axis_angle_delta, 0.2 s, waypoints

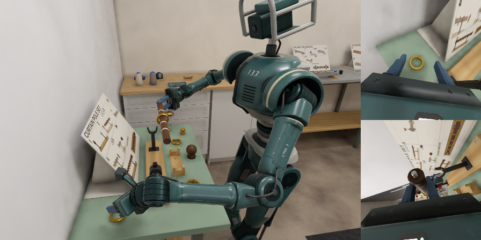R 463 -170 202, 72 69 -9, -13 0 -99, 27. L 625 295 78, 53 -56 -64, -73 -68 0, 72. Base. Camera 518 833 605, -14 -89 -43, -99 16 -1

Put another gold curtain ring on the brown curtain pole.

right position: 0.0 0.0 0.1; rotation: 0.99 -0.12 0.01 0.5; gripper: 0.0
left position: 0.9 -0.6 -2.3
base: 0.0 0.0 0.0
